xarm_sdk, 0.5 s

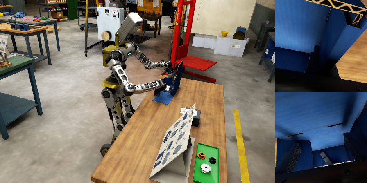R 479 2 33, 7 72 -69, -100 10 0, 90. L 524 217 30, 44 -3 -90, 6 100 0, 9. Base. Camera 766 -1634 887, -29 84 -47, 94 34 4
right.set_servo_cartesian([478.9, 2.0, 32.8, -179.8, 46.7, -95.6])
right.set_gripper_position(694)
left.set_servo_cartesian([524.5, 217.4, 29.7, -180.0, 26.5, 176.6])
left.set_gripper_position(69)
base.move(0.0, 0.0, 0.0)

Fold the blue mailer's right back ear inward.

right.set_servo_cartesian([490.8, 26.4, 32.5, -179.8, 46.8, -95.4])
left.set_servo_cartesian([524.2, 216.8, 29.6, -179.9, 26.6, 176.3])
left.set_gripper_position(3)
base.move(0.0, 0.1, 0.0)
